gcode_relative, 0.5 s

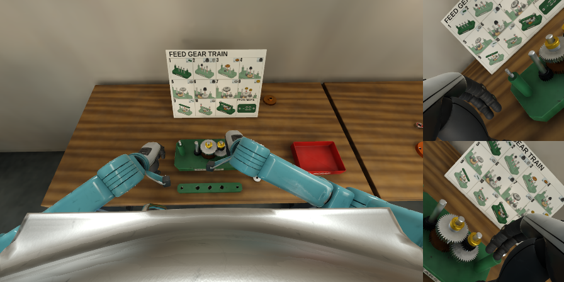R 346 -71 161, 0 0 -100, 100 0 0, 41, tips 15 19 124, 24 75 125, 7 76 125. L 315 173 149, 0 0 -100, -100 -1 0, 42, tips 15 -18 124, 24 -75 125, 6 -75 125. Base. Camera 86 -1 697, 50 -1 -87, -1 -100 0

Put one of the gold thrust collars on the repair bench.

T1 G91 G1 X58.9 Y25.2 Z-28.7 A0.0 B0.0 C0.0 S41.1
T2 G91 G1 X6.2 Y8.0 Z11.0 A0.0 B0.0 C0.0 S42.5
